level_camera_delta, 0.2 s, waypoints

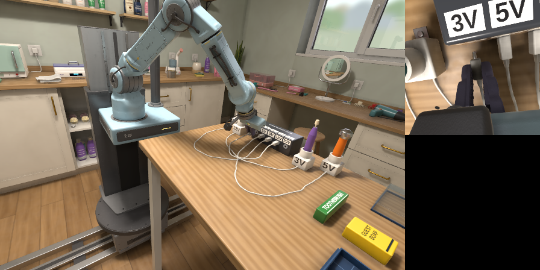R 229 320 757, 37 89 27, 59 0 -81, 11. Base. Camera 366, 3 42 90, 100 -8 0

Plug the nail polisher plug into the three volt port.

R505500502500500499489 B500500500
